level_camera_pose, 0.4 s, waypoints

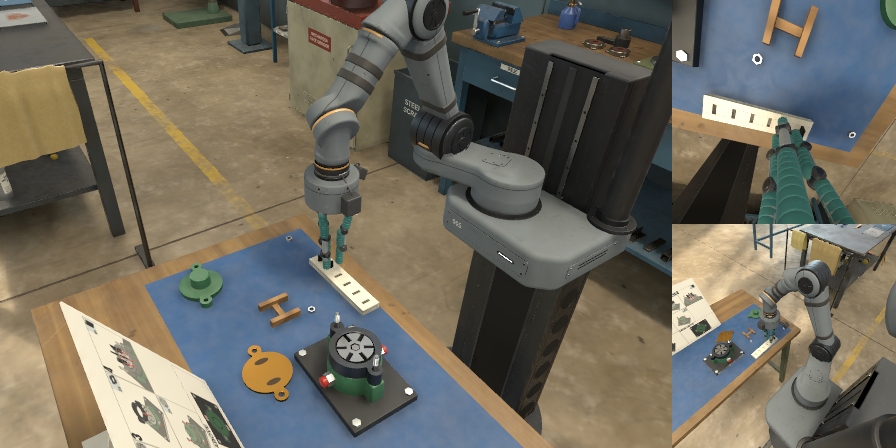R 2 677 821, 0 100 0, -100 0 -9, 20. Base. Camera 1580, 1 59 81, 100 -2 0
R501669455500600500400500491020 B500500500

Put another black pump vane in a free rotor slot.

R500671455500600499400500491020
